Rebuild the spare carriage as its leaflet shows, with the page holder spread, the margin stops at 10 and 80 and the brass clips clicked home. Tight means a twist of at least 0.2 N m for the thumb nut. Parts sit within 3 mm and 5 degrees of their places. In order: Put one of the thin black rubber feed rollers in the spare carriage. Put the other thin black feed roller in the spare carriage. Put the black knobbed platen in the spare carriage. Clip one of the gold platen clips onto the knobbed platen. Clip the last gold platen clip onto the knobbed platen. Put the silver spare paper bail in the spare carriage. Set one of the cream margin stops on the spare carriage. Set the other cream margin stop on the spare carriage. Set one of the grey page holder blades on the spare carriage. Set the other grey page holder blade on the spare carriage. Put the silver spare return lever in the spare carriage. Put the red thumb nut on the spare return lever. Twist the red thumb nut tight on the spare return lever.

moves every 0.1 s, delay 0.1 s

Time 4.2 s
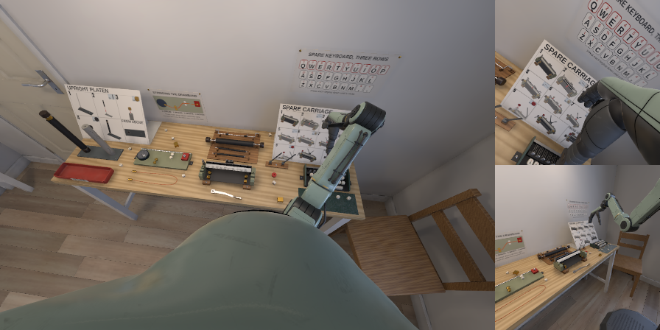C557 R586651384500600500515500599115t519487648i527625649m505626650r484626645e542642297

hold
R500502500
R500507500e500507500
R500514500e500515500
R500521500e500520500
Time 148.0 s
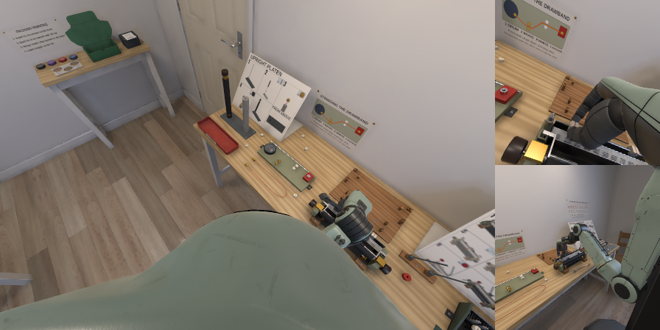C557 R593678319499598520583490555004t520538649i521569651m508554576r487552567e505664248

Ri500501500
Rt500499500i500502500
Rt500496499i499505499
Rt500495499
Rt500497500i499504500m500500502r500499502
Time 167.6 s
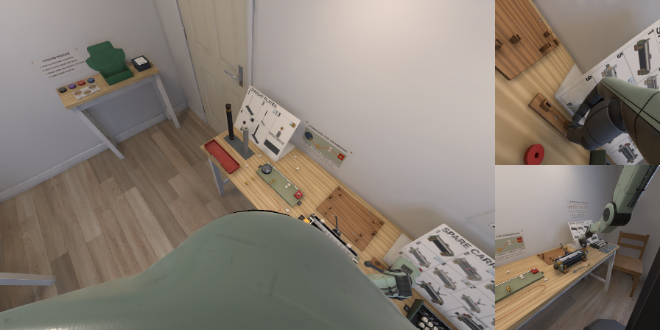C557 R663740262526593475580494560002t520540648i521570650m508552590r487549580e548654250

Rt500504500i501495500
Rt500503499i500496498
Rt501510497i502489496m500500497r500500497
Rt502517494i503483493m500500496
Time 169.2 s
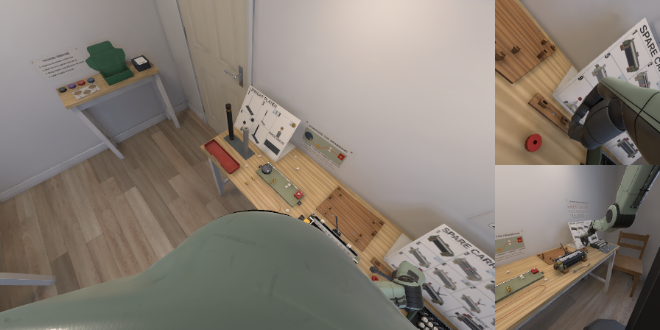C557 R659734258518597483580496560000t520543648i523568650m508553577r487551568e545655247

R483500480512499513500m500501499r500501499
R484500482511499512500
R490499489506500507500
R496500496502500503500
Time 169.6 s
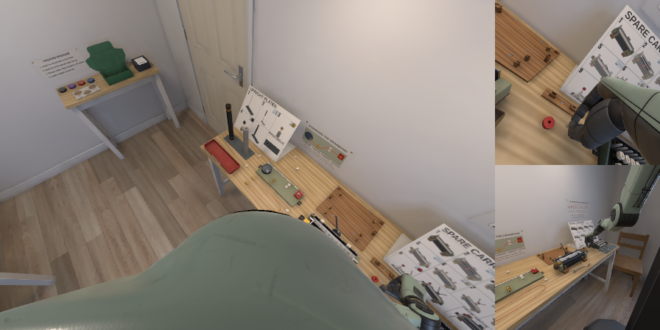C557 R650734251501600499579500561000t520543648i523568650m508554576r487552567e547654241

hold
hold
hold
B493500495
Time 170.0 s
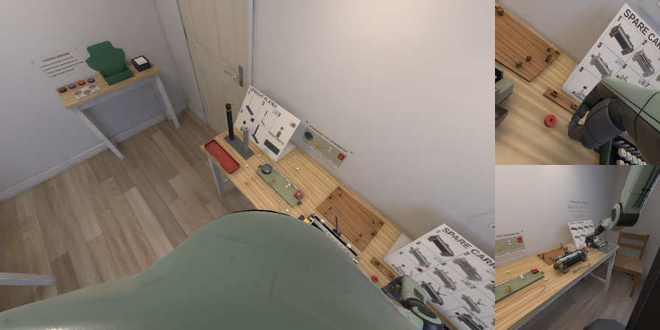C557 R650734250500600500579500561000t520543648i523568650m508554576r487552567e547654240

B482500487
Rt504517494 B470501479
R500499495 B460501471
B452501467
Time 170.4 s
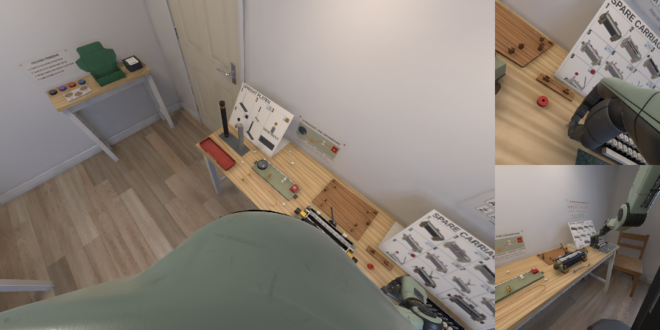C557 R650734250500600499579501561000t521543648i523568650m508554576r487552567e547654239

B448502463
B447502461
B449502464
B454501467
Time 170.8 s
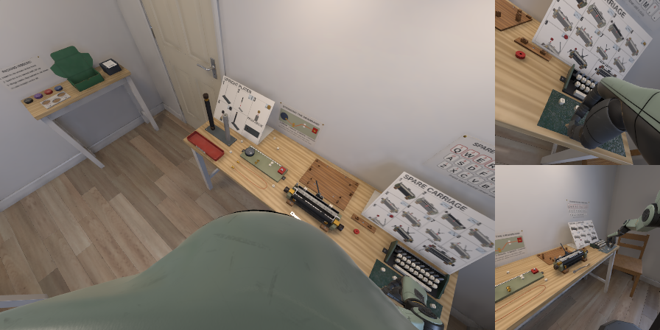C557 R650734250500600500579500561000t521543648i523568650m508554576r487552567e547654241

B462501473
B473501480
R500500503 B485500489
R500500504 B495500499
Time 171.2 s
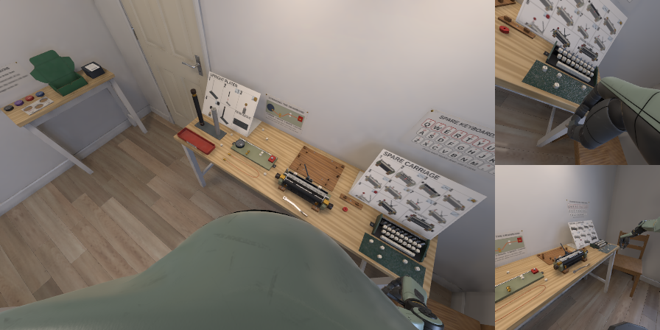C557 R650734251500600500579500561000t521543648i523568650m508554576r487552567e548654243

B499500508
B499500519
B498500531
R499499500 B497500541
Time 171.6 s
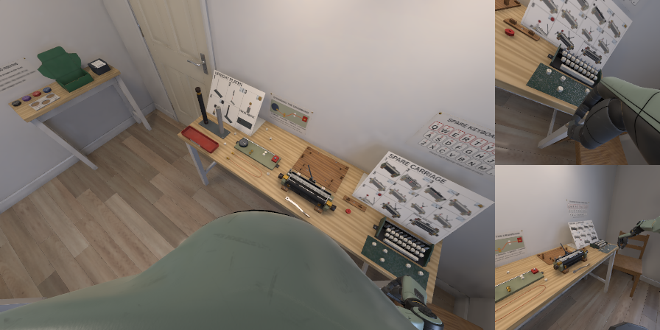C557 R650734250500600500579500561000t521543648i523568650m508554576r487552567e547654240

B496500549
B495500555
B495500559
R500500500 B495500560
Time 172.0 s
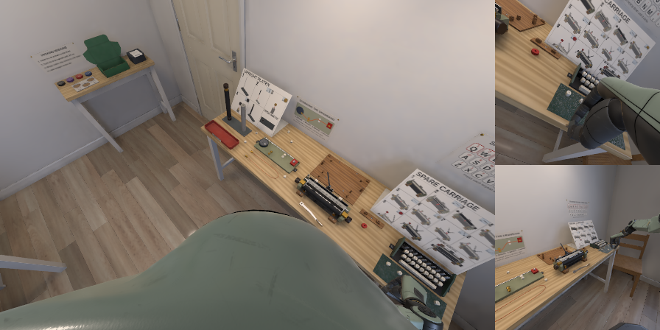C557 R650734251500600500579500561000t521543648i523568650m508554576r487552567e547654239

B495500560
B495500557
B495500552
B496500544
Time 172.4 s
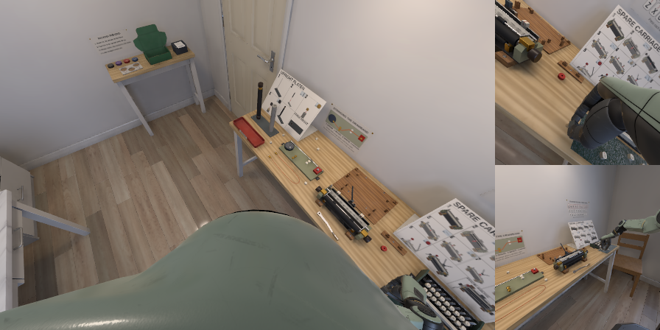C557 R650734251500600499579500561000t521543648i523568650m508554576r487552567e547654240

B497500536
R500500499 B498500526
B498500515
R500500499
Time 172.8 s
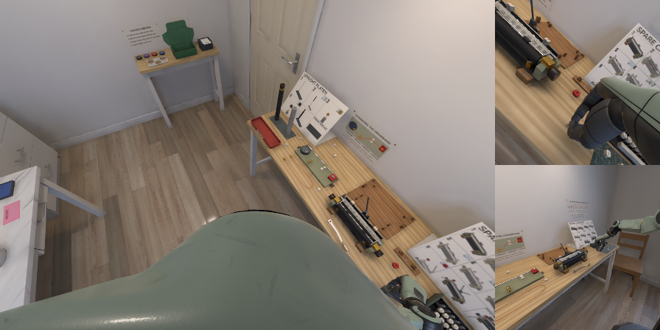C557 R650734251500600499579500561000t521543648i523568650m508554576r487552567e547654240

hold
hold
hold
hold
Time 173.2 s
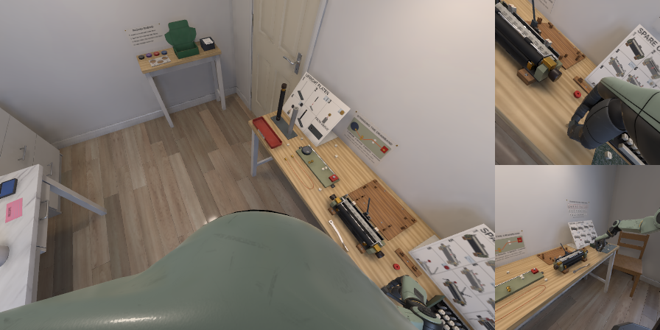C557 R650734251500600500579500561000t521543648i523568650m508554576r487552567e547654240

R500487511499501499500
R500474522498502498500
R499468529497503497500
R499468534497503497500
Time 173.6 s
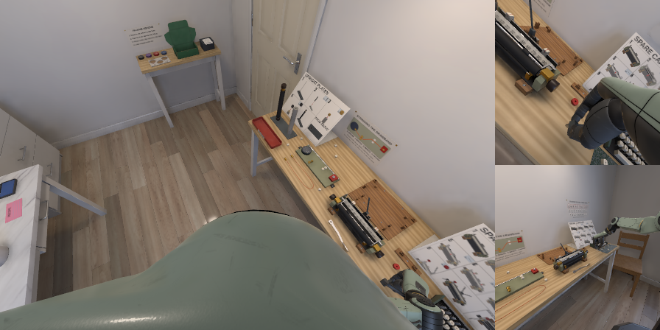C557 R650725259503600497581499559000t521543648i523568650m508554576r487552567e542656244

R499474540496504496500
R500482545496504496500
R500491548495504496500
R500496549495505495500
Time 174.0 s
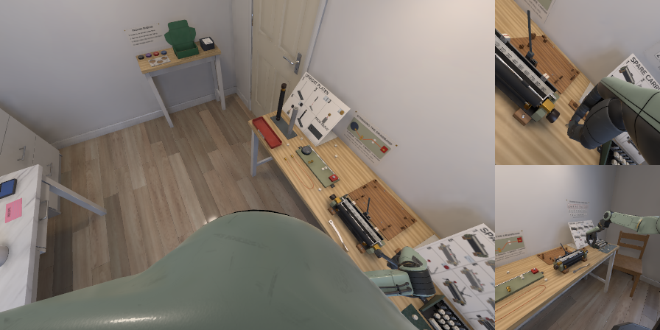C557 R651716278509599490585498553000t521543648i523568650m508554576r487552567e538658252

R499500550495505495500
R500500549495505495500
R500501549495505495500
R500502549495505495500
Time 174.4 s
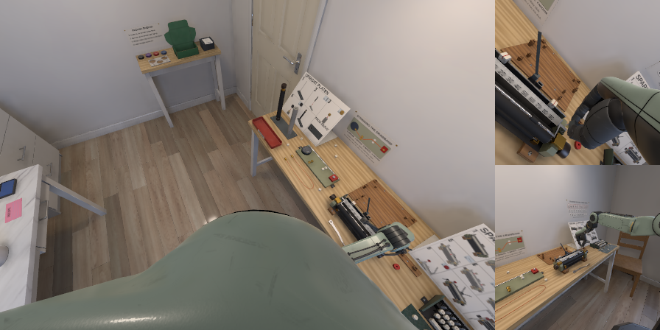C557 R651716296514597482588496547000t521543648i523568650m508554576r487552567e538657258

R500506549495504496500
R500508548496504496500
R500510542496504496500
R500510534496503497500
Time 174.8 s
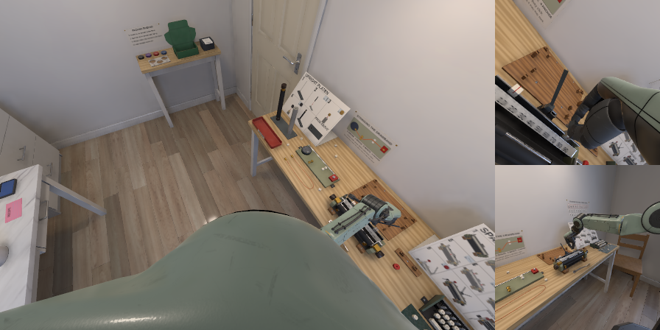C557 R651719317518595473591494541000t521543648i523568650m508554576r487552567e542653270

R499506519498502498500
R499502506
hold
hold
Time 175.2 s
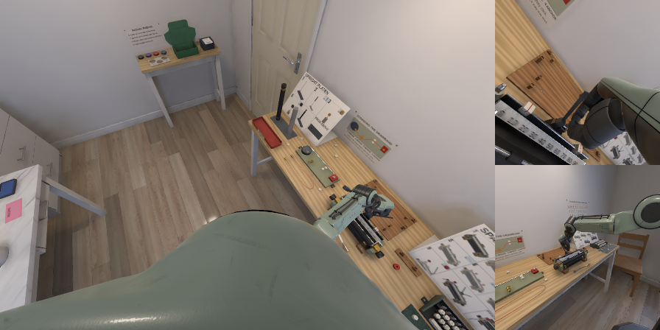C557 R651722325520593470592493539000t521543648i523568650m508554576r487552567e546650278

hold
hold
Rt504517494i502482493
R500500499
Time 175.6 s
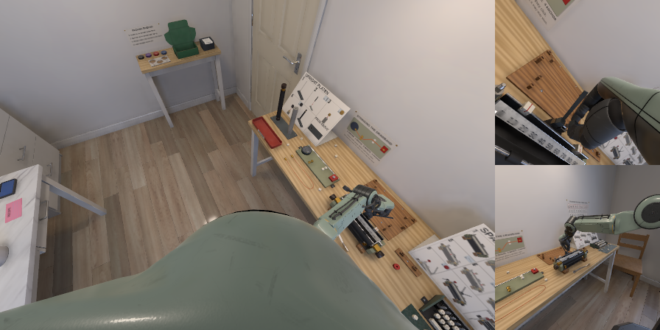C557 R651722324520593470592493539000t521543648i523568650m508554576r487552567e545650277

hold
hold
hold
R501506500
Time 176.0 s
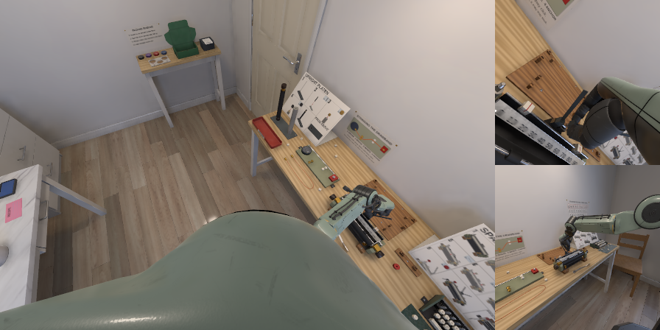C557 R651722324520593470592493539000t522543648i522568650m508554576r487552567e545650277

R501511499
R501511499
R500509500501500500500
R500506501
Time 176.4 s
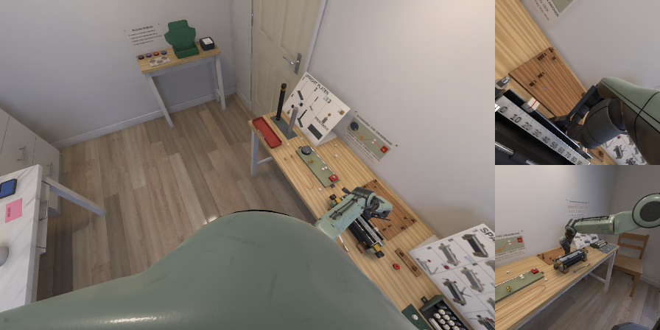C557 R652726324519593470592493539000t522543648i522568650m508554576r487552567e547649278

hold
hold
Rt503513496i502486495
Rt501504499i501495499
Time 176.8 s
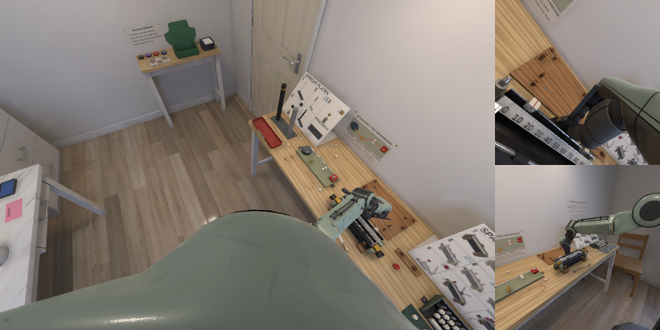C557 R652727324519594470592493539000t521543648i522568650m508554576r487552567e547649278

Rt500499500i500501500
hold
Rt501499500i500500499
Rt501498500i500501499
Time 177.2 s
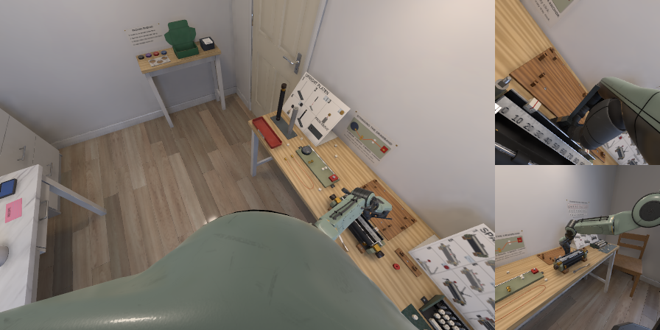C557 R652727324520594471592493539001t520542648i522570650m508554576r487552567e547649278

Rt501496500i500503500
Rt501493500i499507500m500499503r500499504
Rt500492501m500498505r500498506
Rt500490502i499504500m500499509r500499508
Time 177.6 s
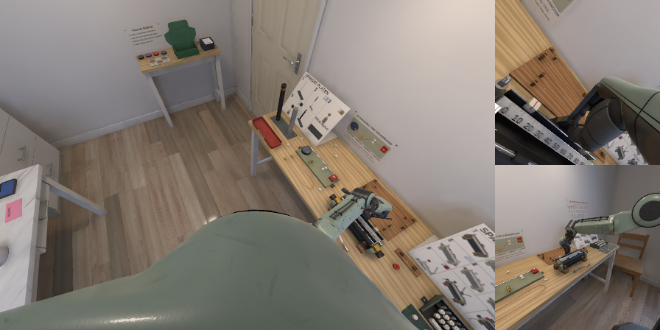C557 R652727324520594471592493539005t520541647i522575650m508553579r487550570e547649278

Rt500490502i499501500m500501506r500499507
Rt499489502m500500504r500499506
Rt499488502m500500503r500498504
Rt500488503m500500503r500499503
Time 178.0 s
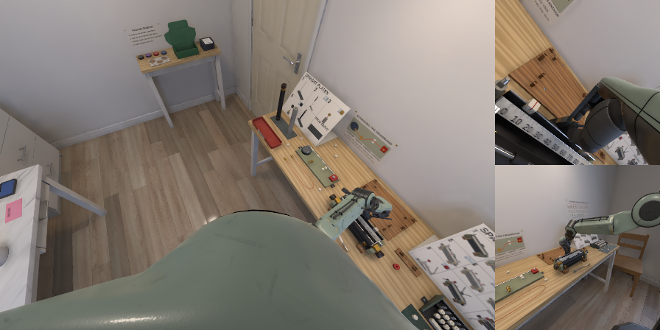C557 R652726325520594471592493539007t520539647i521577650m508553585r487549578e547649278

Rt500487503
R497500498m500500503
R496490499t500487503
R496479501t500488502
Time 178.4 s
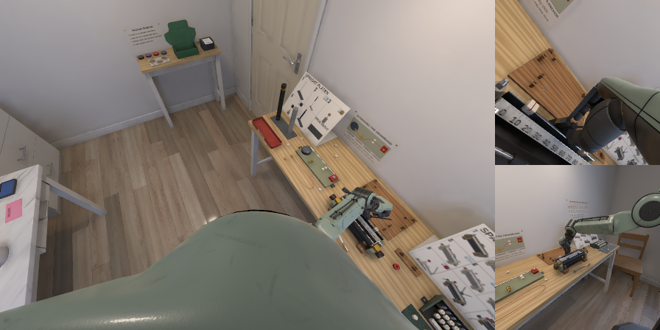C557 R652726324519594470592493539015t520531649i521577650m508553588r487548580e547649278

R499469503t500505499
R500470502t500509498
R500482501t500510498
R500494500t500505499
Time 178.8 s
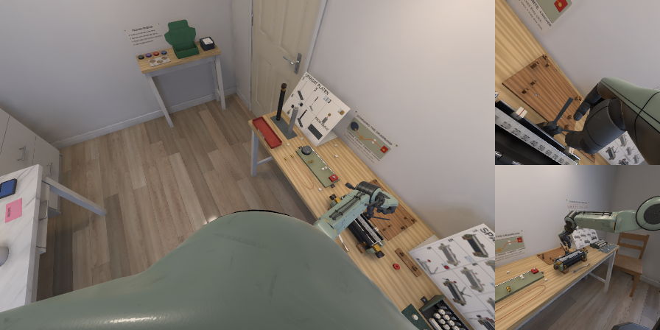C557 R651714325520594471592493539013t520532649i521577650m508552589r487548580e544651277

hold
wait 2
Rt500496501i500507502m500500505
Rt499481503i499523503m499503523
Rt499464502i506535502m497527549
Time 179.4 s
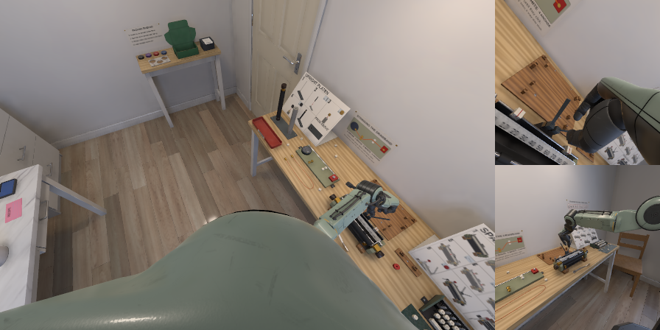C557 R651713325519594470592493539014t520534649i521580651m508552592r487548580e544651277

Rt500459499i509537498m498560554
Rt501469496i508526497m500568536
Ri506515497m503548512
Rm503522500
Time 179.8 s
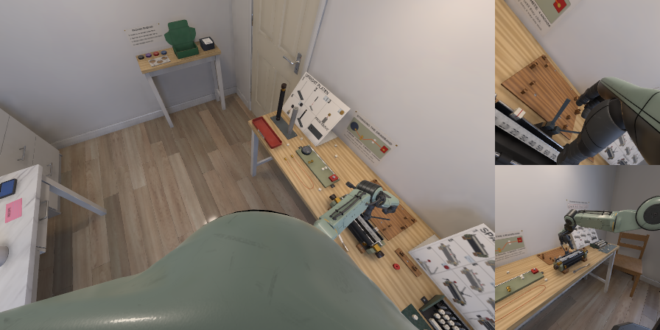C557 R651713325519594470592493539108t519491649i529622650m506613651r487548580e544651277

hold
Rt500499500i500501500
R498494498t500507501i500495501m500496500
R493481492502500501500t500511501i500491501m500492500
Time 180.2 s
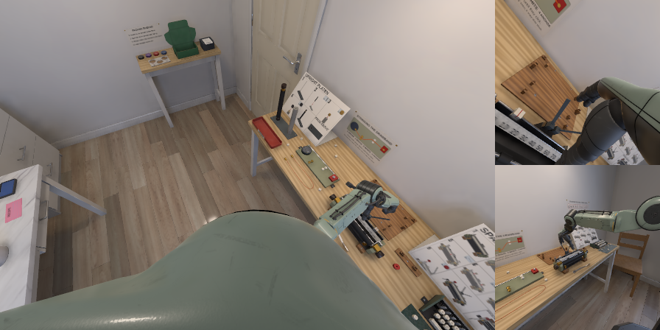C557 R651713325519594470592493539115t520487647i531626649m508625650r487548580e544651276

R488469485504501501500t500514501i500489500m500490500
R483465479505501502500t500512500i500493499m500489500
R479469475506501502500t500511500i500493499m500489500
R474481468508501503500t500511500i500492500m500489500
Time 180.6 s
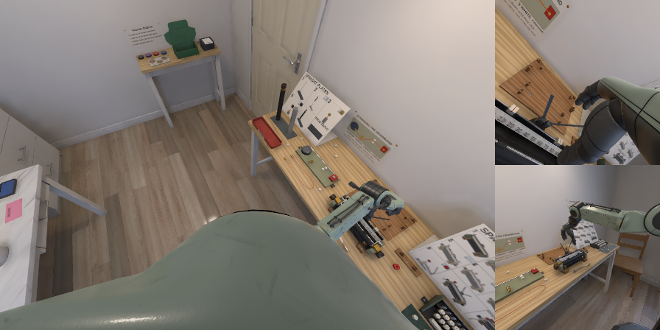C557 R645700318518596477592492538091t520503649i531612650m508613650r487548580e536657268

R470493463510501504500t500511500i500490500m500489500
R469499461511502504500t500511500i500489500m500489500
R470506463510502503500t500510500i500489500m500489500
R475521470507501503500t500509500i500489500m500489500
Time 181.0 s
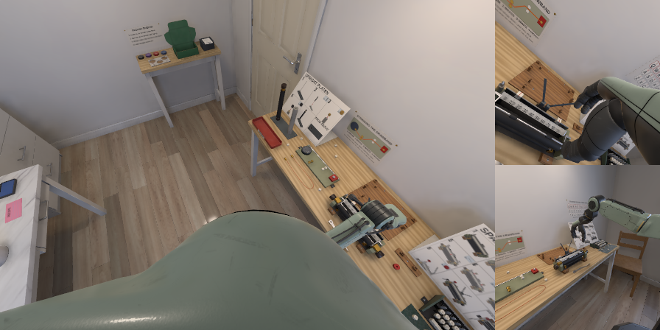C557 R632697303514599492593490534064t520516649i531600650m508599650r487548580e520663255

R481536478505501502500t500508500i500489500m500489500
R488544485504501501500t500508500i500489500m500489500
R492548490503501501500t500509500i500489500m500489500
R492548491502500501500t500509500i500489500m500489500
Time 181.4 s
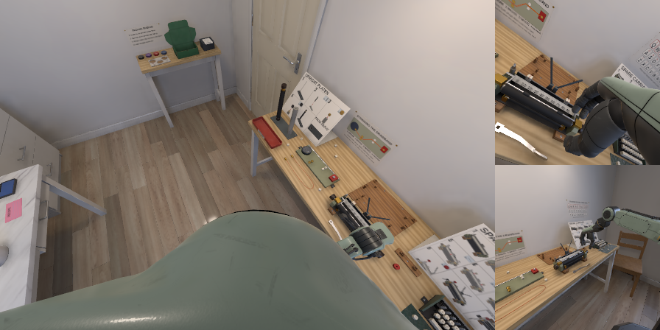C557 R624713294511599500594490533041t520526649i531586650m508586650r487548580e510664250

R492546491502500500500t500510500i500489500m500489500
R493541492502501500500t500509500i500494500m500495500
R494532493502501500500t500504500i500495500m500496500
R497516496501500500500t500503500m500498500
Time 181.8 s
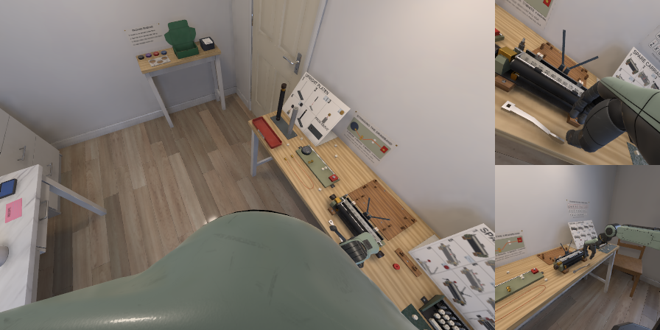C557 R621732291510599503594490532019t520537649i531575650m508575650r487548580e508664249

R499504499t500503499i500496499m500497499r500500499
Rt500501500i500499500m500499500r499500500
Rt500501500r500500501
Ri500501500r500500501
hold
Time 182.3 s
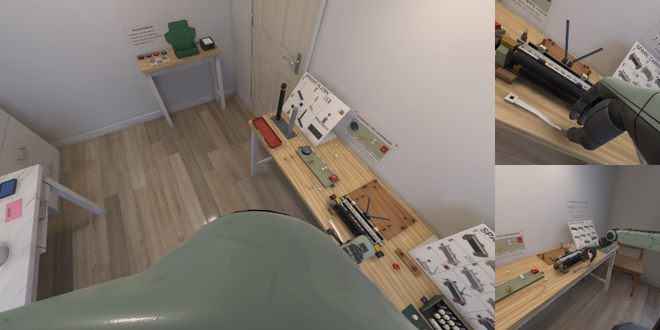C557 R621735290510599503594490532014t520540649i531573650m508573650r486548580e508664248

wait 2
R499511501
R499522501
R499523501
R500517500
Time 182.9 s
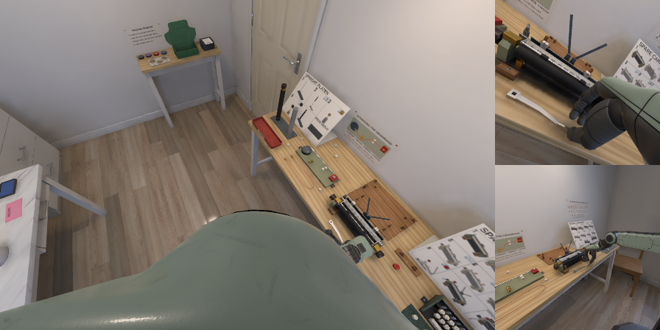C557 R620741291510599503594490532014t520540649i531573650m508573650r486548580e509664249

R500509500
hold
hold
Rt500502500i500499500m500498500
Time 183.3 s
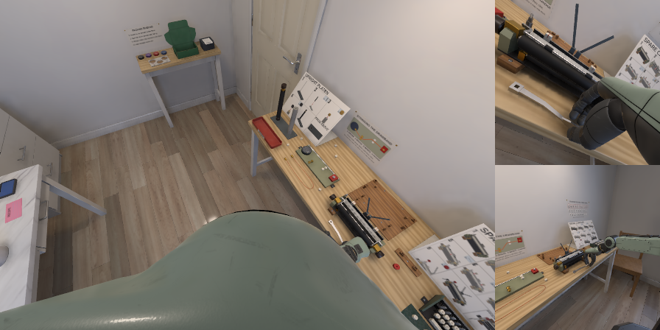C557 R620744291510599503594490532014t520540649i531573650m508573650r486548580e510664249

R500500500t500505500i500496500m500495500
Rm500495500
Rt500505500i500495500m500495500
Rt500505500i500495500m500495500
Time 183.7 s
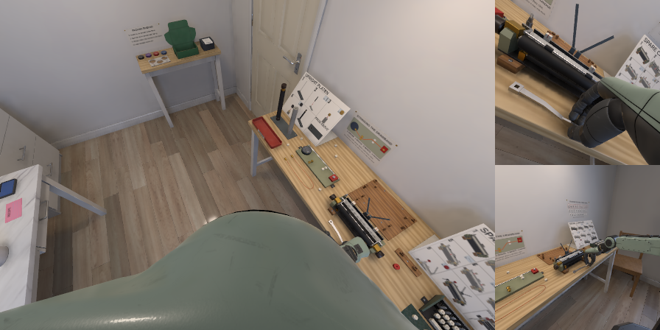C557 R620744291510599503594490532006t520544649i531569650m508568650r486548580e510664249

Rt499505500i500495500m500494500
Rt499500500i500495500m500499500
Rt501510496i499496498m499495497r500500498
Rt502520492i498493496m499491494r500500496
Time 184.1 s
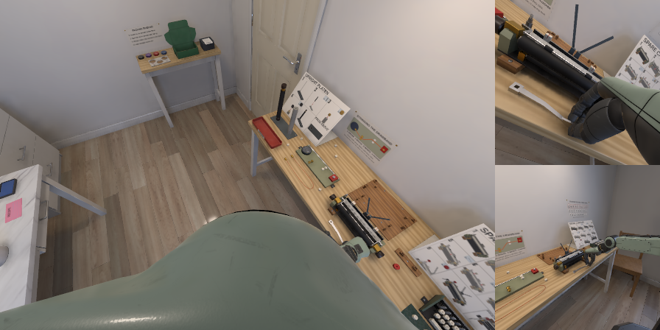C557 R620744291510599503594489532002t520544650i531565651m509566651r486548580e510664249

Rt503528488i497490495m499488493
Rt503526490r500500496
Ri497488495r500500497
Rt503524490r500500497
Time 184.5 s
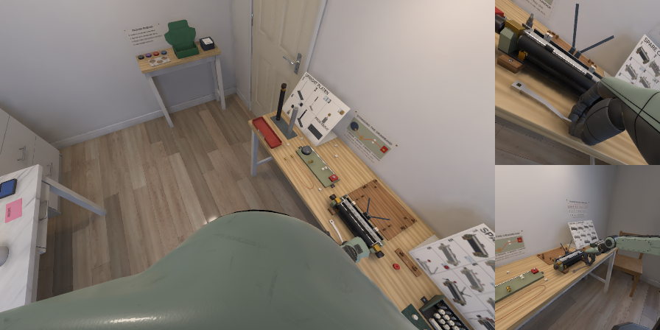C557 R620744291510599503594490532000t520547648i531566650m509565650r487548575e510664249

Rr500500497
hold
R500497500500501500500r500501497
R499484503500503500500
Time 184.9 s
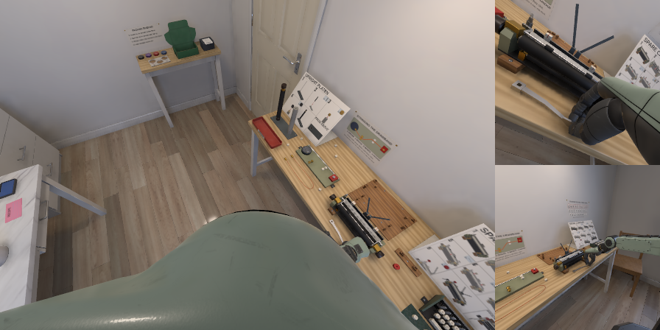C557 R620744291510599503594490532000t520547648i530566650m509565650r487549572e510664249

R497469507500506500500r500501497
R494458511500510500500
R492452515500513500500t502524490r500501498
R492451518500514500500
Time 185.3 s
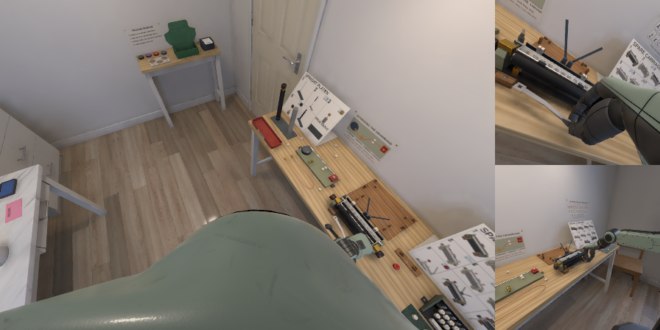C557 R619729294511599502597489520000t520547648i530566650m509565649r486550569e506664248

R492454520501515501500
R491466523501519501500r500501499
R489479526500522501500
R488490529500524501500
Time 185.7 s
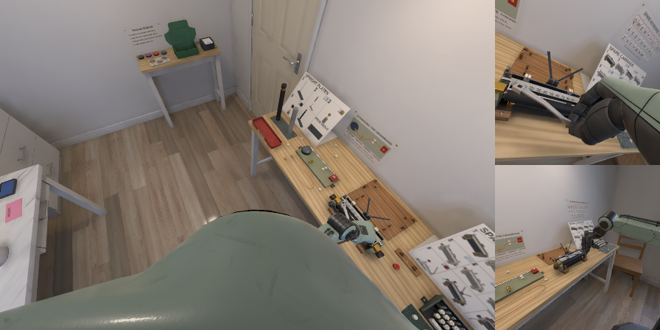C557 R614712304511599500599489493000t520547648i530566650m509565649r486551568e509664252

R487497531500526501500
R486499532500528500500
R486500534500529500500
R486501535500529501500
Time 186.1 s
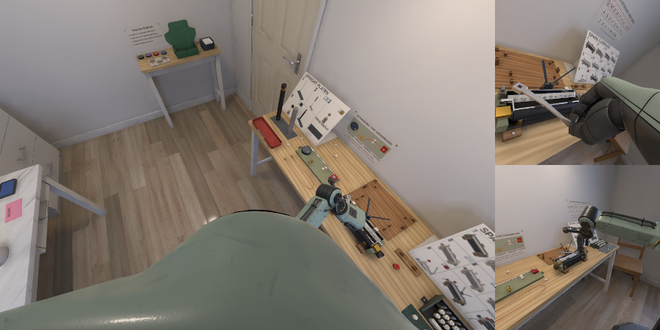C557 R609710315511599497591489459000t520547648i530566650m509565649r486551567e516662261

R486501534500529501500
R486504531500526501500
R488507528500523501500
R489508525501521501500
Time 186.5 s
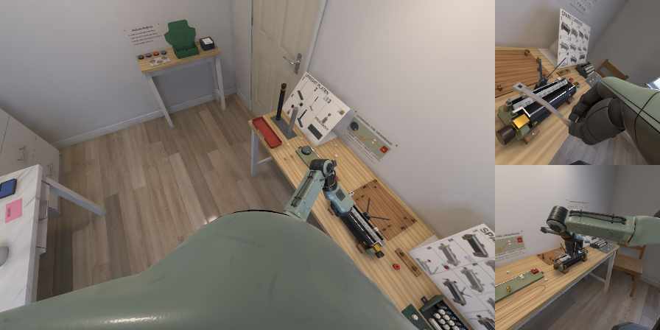C557 R602712330509599493562489422000t520547648i530566650m509565649r486551567e528653287

R491509521501518501500
R492510517500515501500
R493510516500513501500
R495507512501510500500
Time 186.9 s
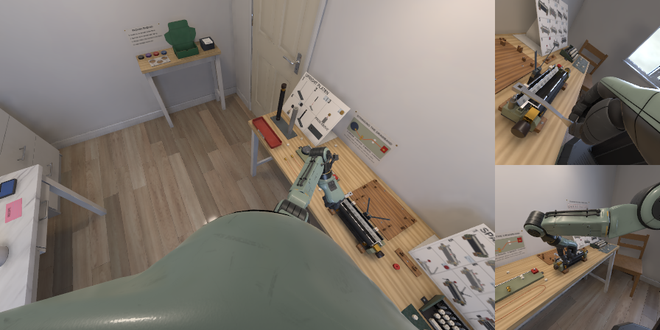C557 R598716340507599491539489408000t520547648i530566650m509565649r486551567e536642302

hold
hold
hold
hold
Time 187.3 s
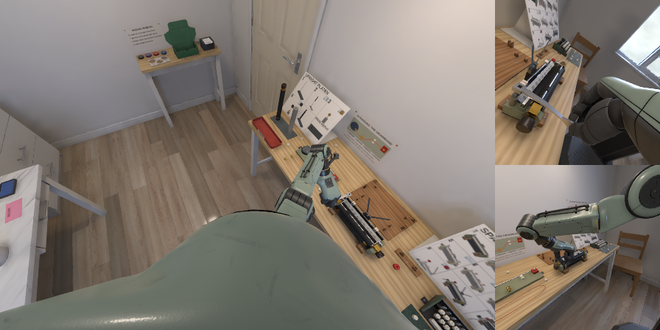C557 R598717342507599491533489406000t520547648i530566650m509565649r486551567e537640304

R500501499499497499500
R499502499497495498500
R499505499498495498500
R499507499499497498500
